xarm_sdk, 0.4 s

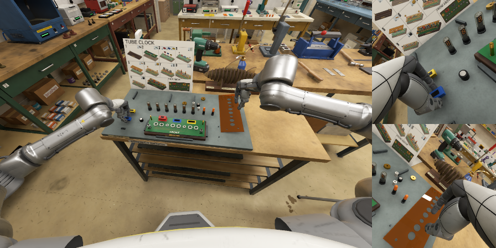R 565 -270 160, 0 0 -100, 100 -1 0, 13, tips 15 30 135, 16 71 135, 7 47 81, -11 43 72. L 630 274 37, 0 0 -100, -98 19 0, 8, tips 16 -33 134, 16 -67 136, 7 -47 80, -11 -43 71. Base. Head -4 50. Camera 132 -6 554, 64 -5 -77, -7 -100 0
right.set_servo_cartesian([565.4, -270.3, 159.9, -179.7, -0.2, 89.5])
right.set_gripper_position(105)
right.move_thumb(15.1, 29.9, 134.5)
right.move_index(16.3, 70.5, 135.4)
right.move_middle(6.7, 47.4, 80.5)
right.move_ring(-10.8, 43.4, 71.6)
left.set_servo_cartesian([630.5, 274.1, 36.5, -180.0, 0.1, -101.1])
left.set_gripper_position(64)
left.move_thumb(15.7, -33.0, 134.2)
left.move_index(16.5, -66.8, 136.3)
left.move_middle(6.8, -47.1, 80.3)
left.move_ring(-10.6, -43.4, 71.3)
base.move(0.0, 0.0, 0.0)
head.move(-4.1, 49.8)

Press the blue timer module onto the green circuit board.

right.set_servo_cartesian([565.3, -270.2, 160.0, -179.7, -0.2, 89.5])
right.move_thumb(15.4, 29.3, 134.2)
right.move_index(16.0, 71.2, 135.4)
right.move_middle(6.7, 47.2, 80.5)
right.move_ring(-10.8, 43.9, 71.5)
left.set_servo_cartesian([630.2, 274.2, 38.3, -180.0, 0.1, -101.1])
left.set_gripper_position(0)
left.move_thumb(21.9, -78.2, 109.8)
left.move_index(26.7, -21.4, 108.8)
left.move_middle(6.8, -47.1, 76.3)
left.move_ring(-10.6, -43.5, 68.2)
base.move(0.0, -0.1, 0.0)
